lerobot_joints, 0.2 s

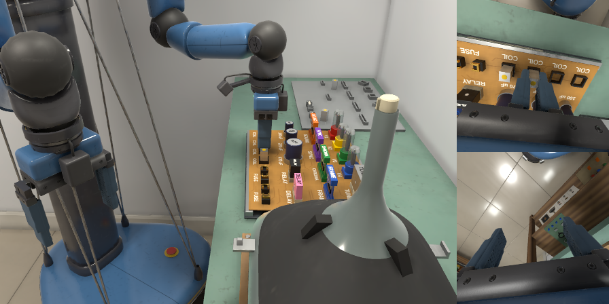R joints 17 -9 121 0 -113 -9, 357 -301 862, 0 0 -100, 14 99 0, 94. L joints -12 -1 102 0 -101 43, 421 140 798, 0 0 -100, -50 87 0, 15. Torso joints 698. Base. Camera 782 -547 1221, -48 72 -51, 84 55 -2
{"right_j1.pos": 17.4, "right_j2.pos": -8.6, "right_j3.pos": 121.0, "right_j4.pos": 0.2, "right_j5.pos": -112.5, "right_j6.pos": -9.0, "right_grip.pos": 100, "left_j1.pos": -12.5, "left_j2.pos": -1.1, "left_j3.pos": 101.8, "left_j4.pos": 0.1, "left_j5.pos": -100.6, "left_j6.pos": 42.5, "left_grip.pos": 16, "t1.pos": 698.1, "forward.pos": 0.0, "left.pos": 0.0, "turn_left.pos": 0.0}

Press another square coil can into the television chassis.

{"right_j1.pos": 17.2, "right_j2.pos": -8.3, "right_j3.pos": 120.8, "right_j4.pos": 0.2, "right_j5.pos": -112.6, "right_j6.pos": -8.8, "right_grip.pos": 100, "left_j1.pos": -12.3, "left_j2.pos": -1.1, "left_j3.pos": 99.1, "left_j4.pos": 0.1, "left_j5.pos": -98.0, "left_j6.pos": 42.4, "left_grip.pos": 0, "t1.pos": 697.7, "forward.pos": 0.0, "left.pos": 0.0, "turn_left.pos": 0.0}
